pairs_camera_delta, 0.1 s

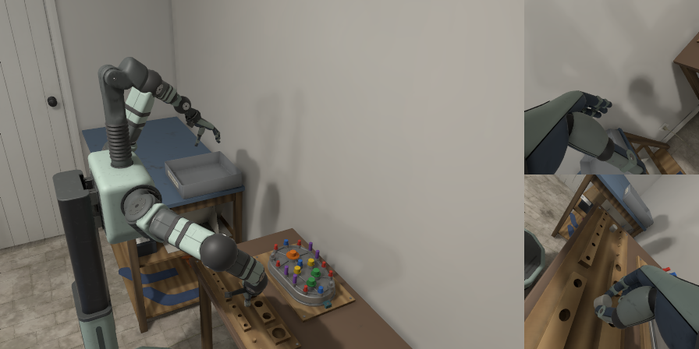R -49 426 1470, -4 88 47, -13 -47 87, 5, tips 13 27 104, 13 55 105, 6 36 59, -9 34 52. L -232 -136 1859, -3 88 47, -89 19 -42, 81, tips 13 10 103, 18 -89 104, 3 -89 105, -11 -90 102. Base. Camera 1108, 3 -88 -47

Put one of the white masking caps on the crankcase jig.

R: position x=+24 y=-19 z=-4 rotation rx=-0.1 ry=+2.5 rz=+1.4 grip=-5 thumb thumb_x=+1 thumb_y=+10 thumb_z=-3 index index_x=+2 index_y=-12 index_z=-3 middle middle_x=+0 middle_y=+0 middle_z=-3 ring ring_x=+0 ring_y=+0 ring_z=-2 | L: position x=+0 y=+0 z=+0 rotation rx=+0.0 ry=+0.0 rz=-0.1 | base forward=+0 left=+0 turn_left=+0.0
